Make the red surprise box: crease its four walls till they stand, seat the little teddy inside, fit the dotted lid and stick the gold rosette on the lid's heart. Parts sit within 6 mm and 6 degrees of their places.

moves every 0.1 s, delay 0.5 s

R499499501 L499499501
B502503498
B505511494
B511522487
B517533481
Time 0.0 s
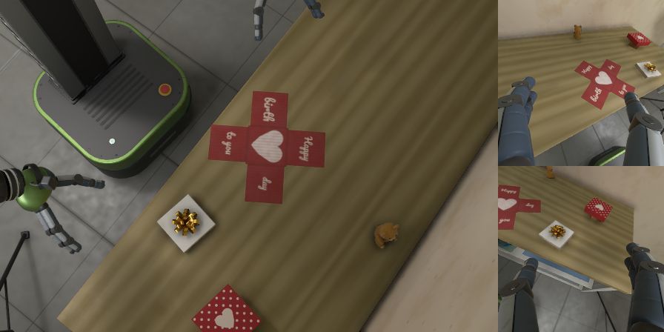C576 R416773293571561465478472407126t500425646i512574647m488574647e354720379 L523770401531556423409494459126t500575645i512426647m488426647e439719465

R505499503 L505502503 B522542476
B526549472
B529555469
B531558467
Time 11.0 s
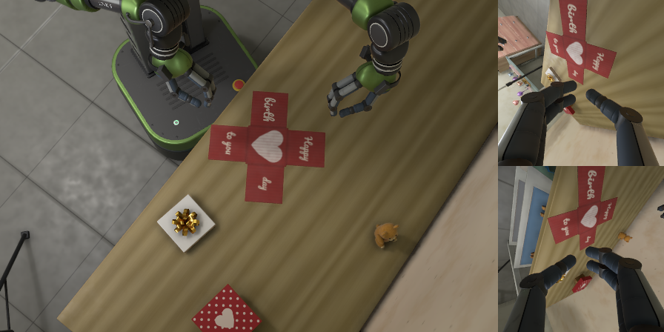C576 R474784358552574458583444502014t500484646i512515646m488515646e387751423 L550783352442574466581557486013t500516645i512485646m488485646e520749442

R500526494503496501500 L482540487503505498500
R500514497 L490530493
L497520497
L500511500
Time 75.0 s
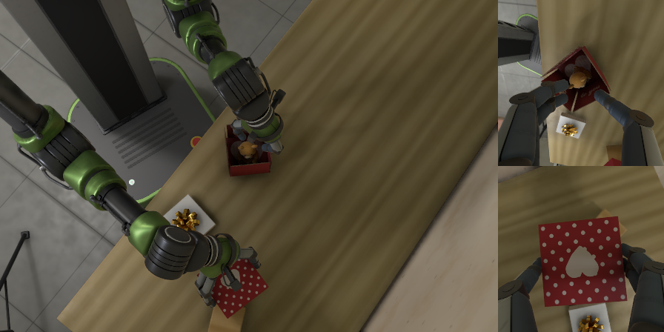C576 R493789266520590462417495445105t500439646i512561647m488562647e403766331 L507785338488599503582511445038t500529645i512473646m488473646e467775410

R509492568499514500500 L535516507500486507500
R508493569498514499500 L534517507499486507500
R507495569498514499500 L533517507499487507500
R506497569497513498500 L531517507499487507500
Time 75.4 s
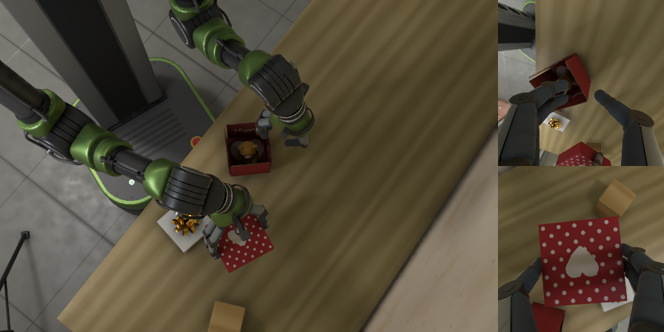C576 R497785292510591459409491460105t500439646i512561647m488562647e404768341 L522786340477597499589520460038t500529645i512473646m488473646e473774404

R505500568496512498500 L528516507499488507500
R504504562495510499500 L524513506499489506500
R502507553495507499500 L520510506499492504500
R500511536497504500500 L514506504499494503500
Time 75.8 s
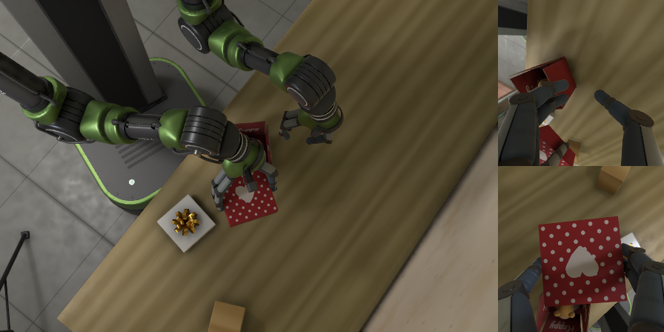C576 R500783312503590456404491473105t500439646i512561647m488562647e405769349 L533791341470595495592528473038t500529645i512473646m488473646e479773402

R499513520498502500500 L509504503
R499510508 L504501502500498501500
hold
L499499500
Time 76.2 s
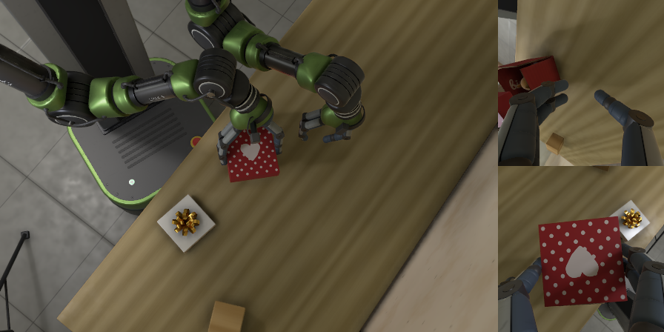C576 R502783334498587452401491487105t500439646i512561647m488562647e407768357 L542796343463592489592535486038t500529645i512473646m488473646e484772400

hold
hold
hold
hold
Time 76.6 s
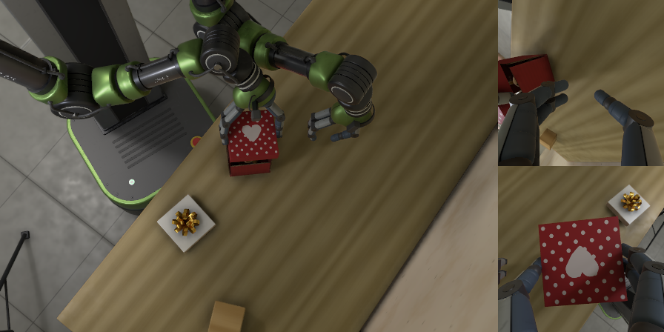C576 R502787341497586449401491490105t500439646i512561647m488562647e406768359 L546798344461591487592538489038t500529645i512473646m488473646e485771400

hold
R498500500
hold
hold
R498499500
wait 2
R498506500500500499500
R497512499
R493513495
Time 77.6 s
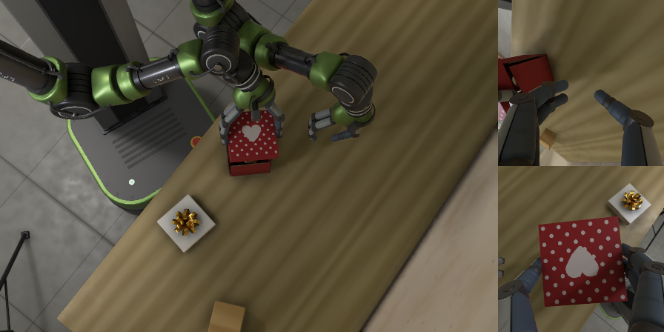C576 R502787341497586449401491490105t500439646i512561647m488562647e406768359 L546798344461591487592538490038t500529645i512473646m488473646e485771400

R491508491500500499500
R491504491503500497500
R493504493505500495500
R496505496507500494500
R498507498507500494500
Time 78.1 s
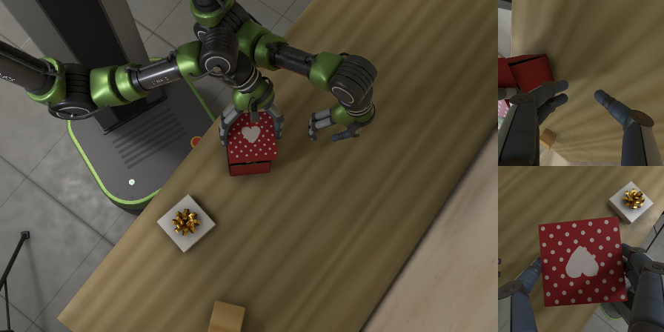C576 R501791340497586449401491490105t500439646i512561647m488562647e404769359 L546798344461591487592538490038t500529645i512473646m488473646e485772400

R499510501505500496500
R500513503
R500514503501500499500
R500512502
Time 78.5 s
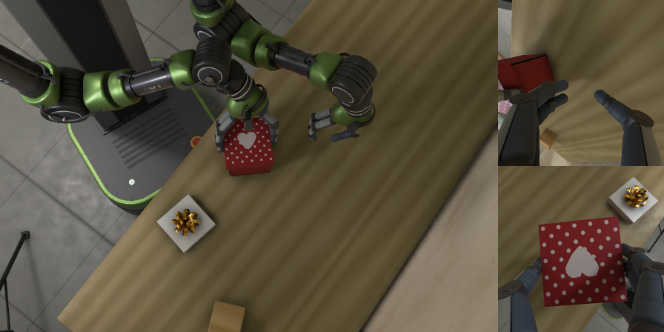C576 R500792338501589454401496490105t500439646i512561647m488562647e400771357 L546798344461591487592538490038t500529645i512473646m488473646e485771400

R499508501
hold
hold
hold
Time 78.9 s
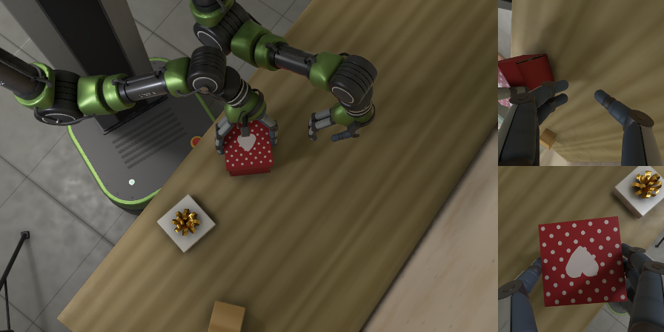C576 R500797339505590458401500490105t500439646i512561647m488562647e397771357 L546798344461591487592538490038t500529645i512473646m488473646e485771400

Rt500502501i500497501m500497501
Rt500499500i500500501m500500501
Rt500499500i500502500m500502500
Rt500498500i500503500m500503500
Rt500497500i500504500m500504500
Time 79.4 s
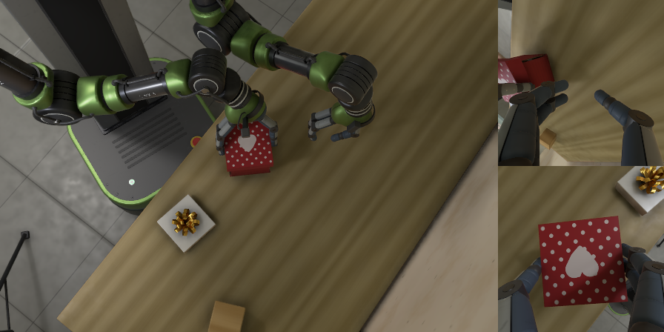C576 R500798339505590458401500490105t500439646i512561647m488562647e397772357 L546798344461591487592538490038t500529645i512473646m488473646e485771400

Rt500491500i500508500m500508500
Rt500489500i500509500m500508500
Rt500490500
R499499500t500496500m500503500
hold
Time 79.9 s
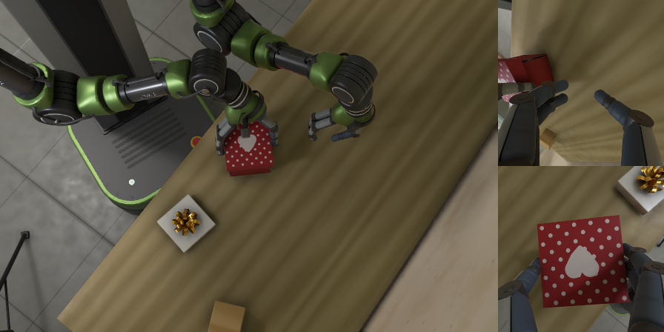C576 R500799339505591458401500490112t500436646i512565647m488565647e397772357 L546798344461591487592538490038t500529645i512473646m488473646e485772400

hold
hold
R499491500t500508500i500492500m500491500
R499481500t500512500i500488500m500488500
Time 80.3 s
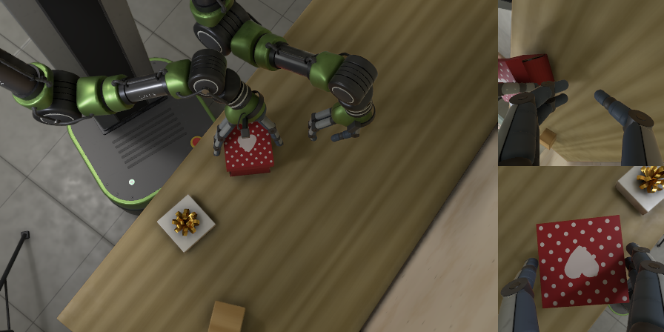C576 R500799339505590458401500490126t500425646i512574647m488574647e397772357 L546798344461591487592538490038t500529645i512473646m488473646e485771400

R497471498501500500500t500510499i500489499m500490499
R495468494502500500500t500509499i500490499m500491499
R487472482506501501500t500510499i500489499m500490499
R479480470509502501500t500511500i500488500m500489500
R470486459513502502500t500511500i500494500m500490500
R464491454515502502500t500505500i500494500m500495500
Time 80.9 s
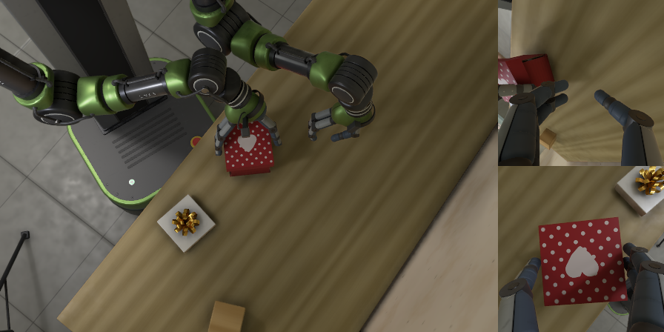C576 R500795339505590458401501490113t500434646i512564647m488564647e398771357 L546798344461591487592538490038t500529645i512473646m488473646e485771400

R460497452514503503500t500501500i500499500m500499500
R458505453512505503500t500503500i500495500m500497500
R457512455509506503500t500502500i500498500m500498500
R457516455508506503500t500503500i500497500m500497500
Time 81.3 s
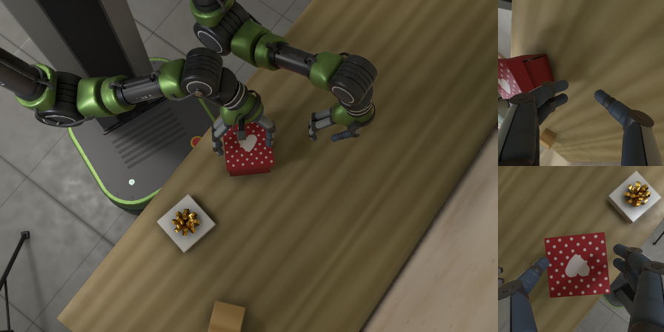C576 R496787332504593465400501491089t500446646i512551646m488553647e397771354 L546798344461591487592538490038t500529645i512473646m488473646e485771400

R458517455509506501500t500501500i500500501m500499500
R461518455511506500500i500501500
R467521461512505498500i500501500
R474523469510504498500
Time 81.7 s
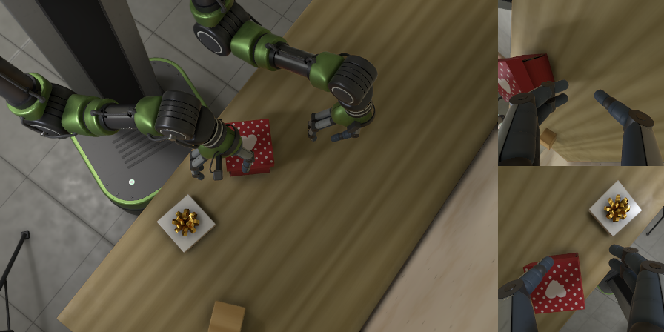C576 R482787316500598480400499495081t500450646i512548646m488549647e391773349 L546798344461591487592538490038t500529645i512473646m488473646e485772400

R484521481507503498500
R491518491
R497511498
hold
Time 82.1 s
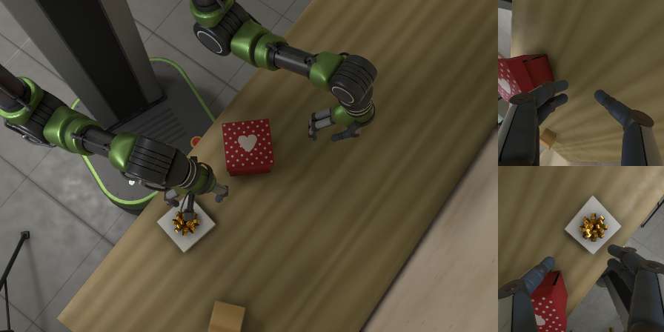C576 R469793302498600492400498502078t500452646i512547647m488547647e385774347 L546798344461591487592538490038t500529645i512473646m488473646e485772400

hold
hold
hold
hold
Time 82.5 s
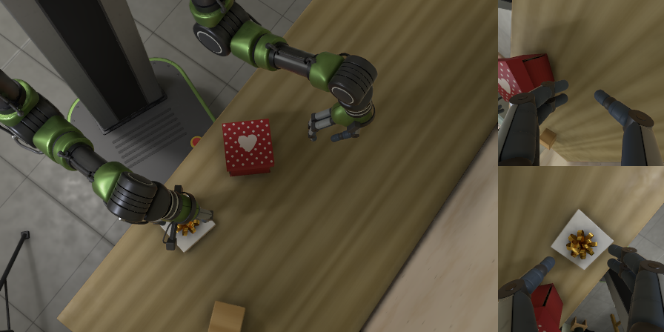C576 R463800295500600500400500505078t500452646i512548647m488547647e382774347 L546798344461591487592538490038t500529645i512473646m488473646e485772400

hold
R499506500
R499514500
R500523500
R500526500
R500523500
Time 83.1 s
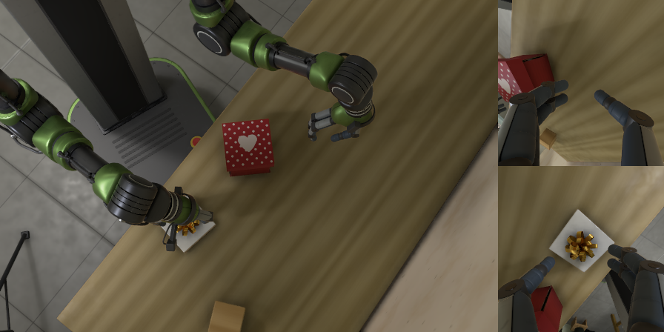C576 R463801295500600500400500505078t500452646i512548647m488547647e382774347 L546798344461591487592538490038t500529645i512473646m488473646e485772400

R499518500
R499511500
R499505500
hold
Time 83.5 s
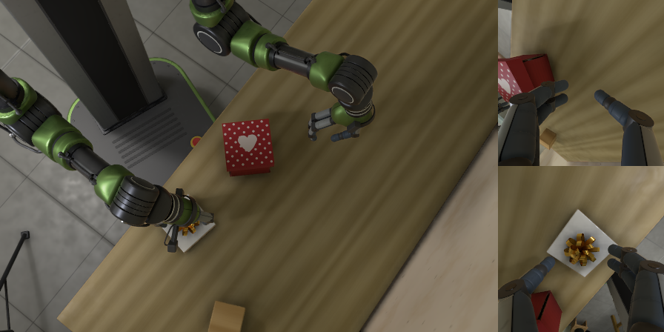C576 R464807295500600500400500505078t500452646i512548647m488547647e381774348 L546798344461591487592538490038t500529645i512473646m488473646e485772400

hold
Rt500504500i500496500m500496500
Rt500512500i500488500m500488500
Rt500507500i500493500m500493500
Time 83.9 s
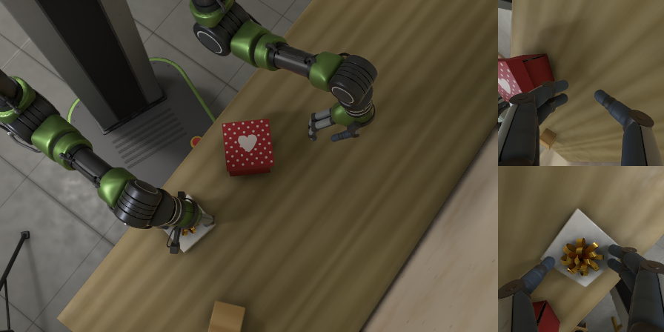C576 R464812295500600500400500505078t500452646i512548647m488547647e380774349 L546798344461591487592538490038t500529645i512473646m488473646e485772400

Ri500497500m500497500
Rt500506499i500495500m500495500
hold
Rt500507499i500494499m500493499
Rt500506499i500494499m500493499
Ri500494499m500493499
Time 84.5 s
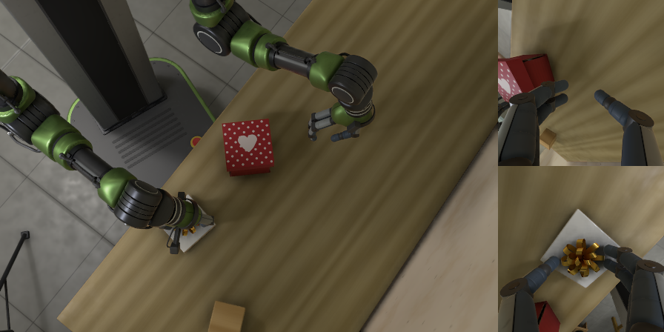C576 R464812295500600500400500505063t500460646i512540647m488540647e380774348 L546798344461591487592538490038t500529645i512473646m488473646e485772400

hold
Ri500495500
hold
hold
R499489501500499500500t500507500i500495500m500494500
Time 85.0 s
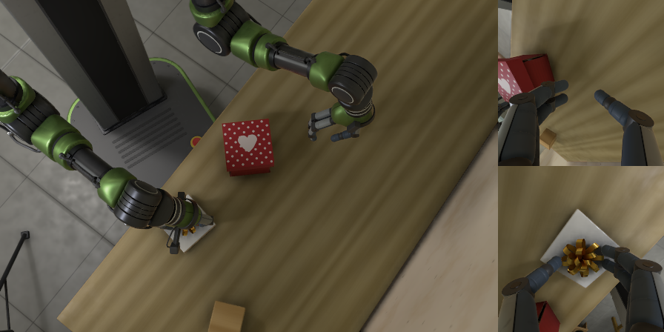C576 R464812295500600500400500505057t500463645i512537646m488538646e380774348 L546798344461591487592538490038t500529645i512473646m488473646e485772400

R500478502500498500500
R504467508500494500500
R508462515500489500500
R515462523500483499500t500505499
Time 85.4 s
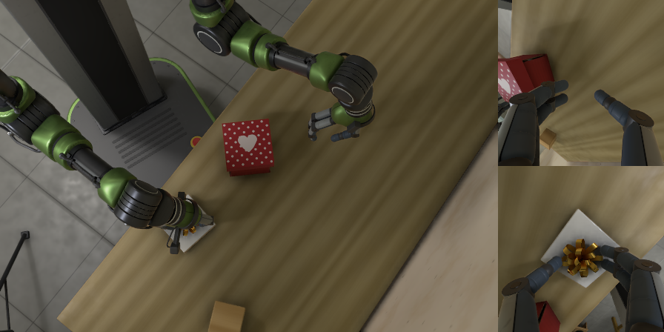C576 R464812295500600500400500505056t500464645i512536646m488537646e380774348 L546798344461591487592538490038t500529645i512473646m488473646e485771400

R521465529500479499500t500503499i500496499m500496499
R526468533500476500500t500502500i500497500m500497500
R531468536500475500500t500501500i500498500m500498500
R532469539501475500500t500502500i500499500
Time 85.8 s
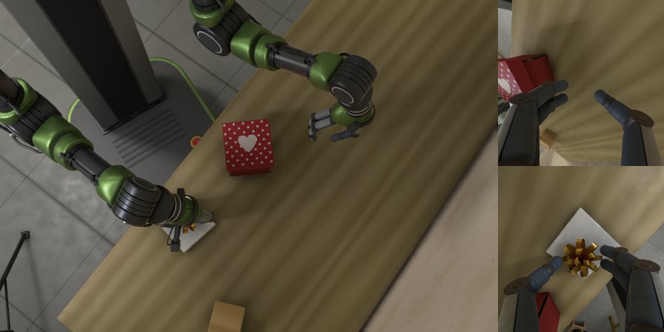C576 R465803297500600500400500499054t500465645i512536647m488536647e382774347 L546798344461591487592538490038t500529645i512473646m488473646e485771400

R531472541501476500500t500504500i500498500m500497500
R531478542501476500500t500505499i500497499
R532484543501476500500
R534491543501475500500t500503499
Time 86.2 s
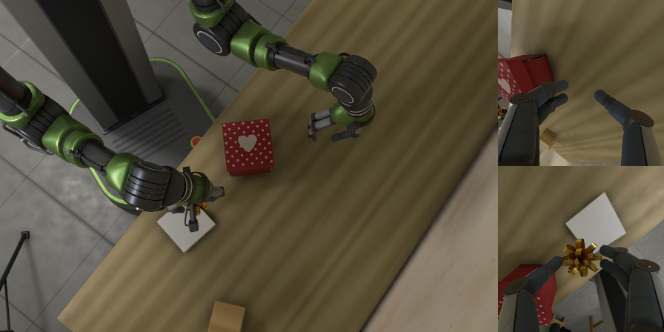C576 R474791307500600499404500473055t500464645i512535647m488536647e390772344 L546798344461591487592538490038t500529645i512473646m488473646e485772400

R536495543500476500500t500502500
R535500540500478500500i500498500
R531503535500481500500t500504500i500497500
R521508525500487499500
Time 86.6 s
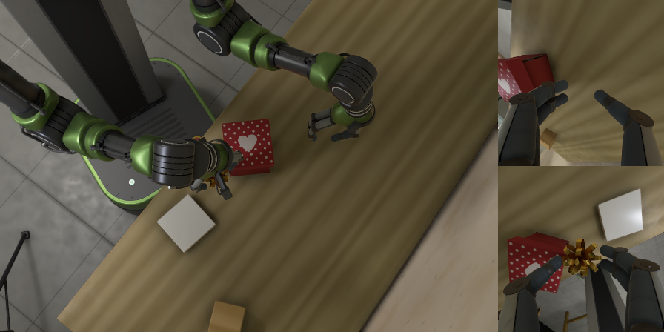C576 R485784321500600500415500447054t500465645i512536646m488536647e401769342 L546798344461591487592538490038t500529645i512473646m488473646e485772400

R511511515500493499500
R503509507500497499500m500497499
Rt500502500i500498500
Rm500498500
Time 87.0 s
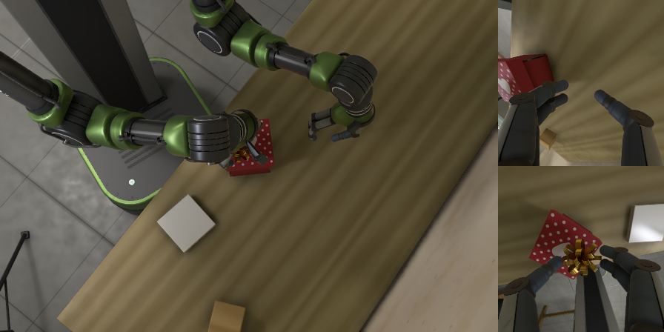C576 R497783335499600500432499426055t500464645i512536646m488536647e411765344 L546798344461591487592538490038t500529645i512473646m488473646e485772400

Rm500498500
hold
Rt500503500
hold
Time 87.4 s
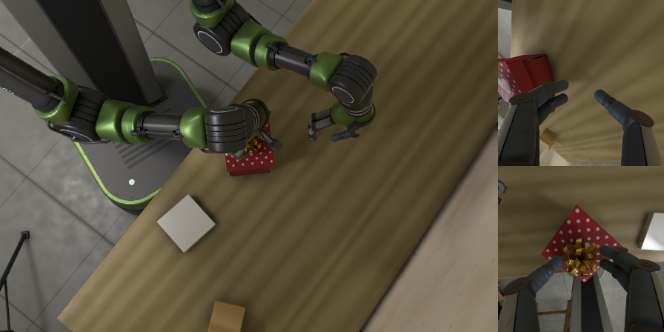C576 R501786338500600500438500422055t500464646i512536646m488536647e413765345 L546798344461591487592538490038t500529645i512473646m488473646e485772400

hold
R497505500
R496510501
R496514501501500500500
R497513501t500502500
R498511500
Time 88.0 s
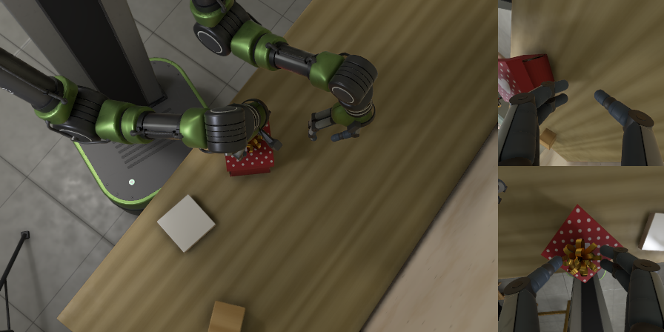C576 R501786338500600500437500422055t500464646i512536647m488536647e413765345 L546798344461591487592538490038t500529645i512473646m488473646e485772400

R498507500i500499500
R499502500t500503499
R499498500i500498500
R499497500
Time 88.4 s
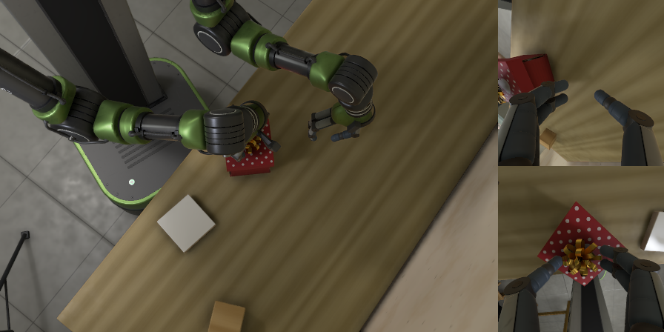C576 R500791339500600500438500422055t500464646i512536647m488536647e411766345 L546798344461591487592538490038t500529645i512473646m488473646e485772400

Rt500504499m500497499
Rt500505499i500496499m500496499
Rm500495499
hold
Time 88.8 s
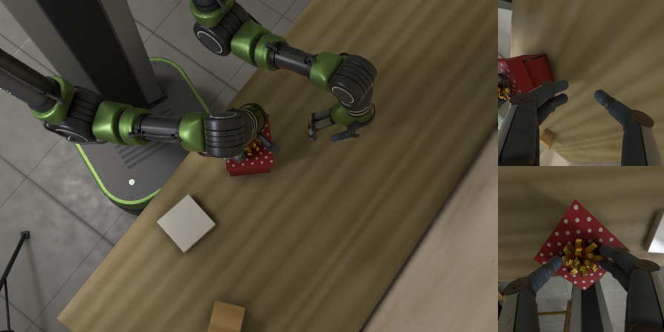C576 R500792339500600501437500422055t500464646i512536647m488536647e410766345 L546798344461591487592538490038t500529645i512473646m488473646e485772400

Ri500496500
Rt500502500i500498500m500498500
Rt500499500i500501500m500501500
Rt500498500i500502500m500502500
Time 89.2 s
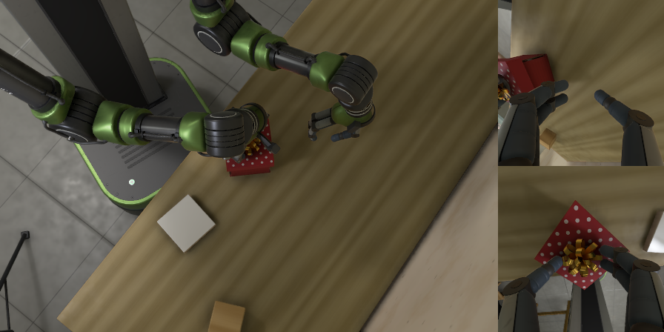C576 R500791338500600501437500422054t500464645i512536646m488536646e411766345 L546798344461591487592538490038t500529645i512473646m488473646e485772400

Rt500497500i500503500m500503500
Rt500496500i500504500m500504500
Rt500492500i500508500m500508500
hold
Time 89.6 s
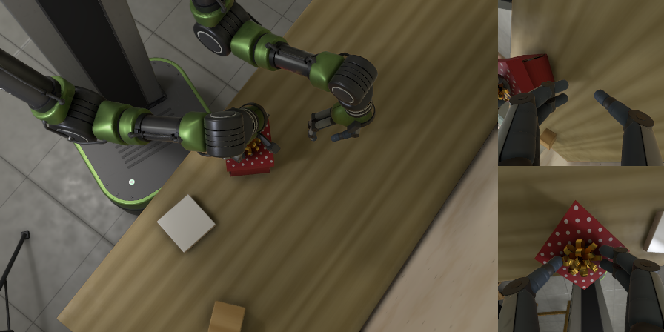C576 R500791338500600501437500422055t500464645i512536647m488536646e411766345 L546798344461591487592538490038t500529645i512473646m488473646e485772400

Rt500495500
Rm500502500
hold
hold
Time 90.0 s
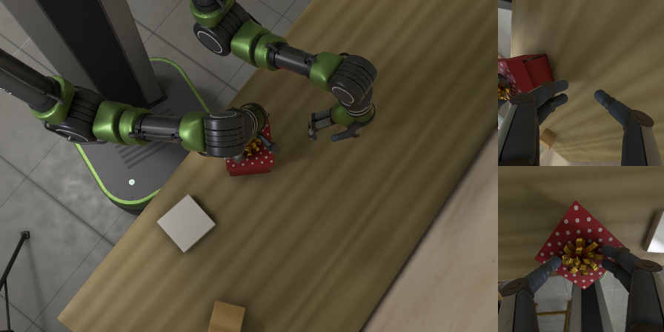C576 R500791338500600501437500422064t500459645i512540647m488540646e411766345 L546798344461591487592538490038t500529645i512473646m488473646e485772400

hold
R498489500
R497479500
R493471497500501499500
R485471492500502499500
R470476483499504498500
R455483474499506498500
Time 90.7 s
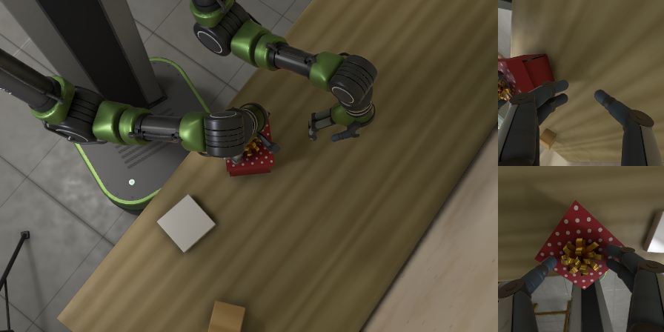C576 R500791338500600501438500422073t500454645i512545646m488545646e411766345 L546798344461591487592538490038t500529645i512473646m488473646e485772400

R446494467500509498500
R443504464501512499500
R444516463501514501500
R445523464501515502500
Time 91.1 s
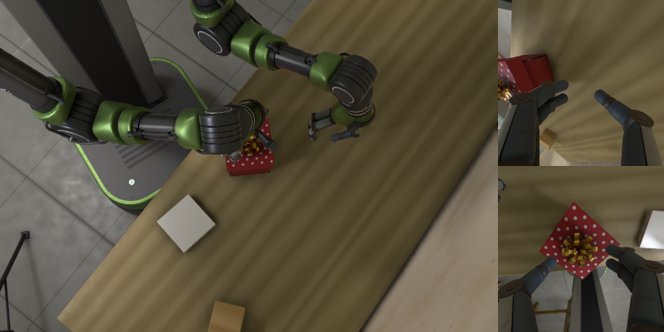C576 R496781336501600500436501423073t500454645i512545646m488545647e410766344 L546798344461591487592538490038t500529645i512473646m488473646e485772400

R446526465500513502500
R446526467499511502500
R450527470499509502500
R457527474499508502500
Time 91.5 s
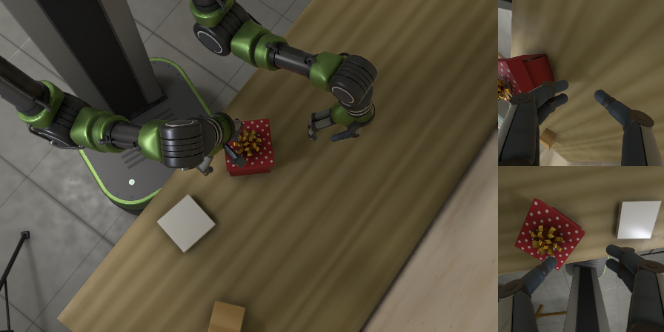C576 R477782324503600501427503432073t500454645i512545646m488545647e396771344 L545798344461591487592538490038t500529645i512473646m488473646e485772400

R468523480500506501500
R479517487500504501500
R488509493
hold
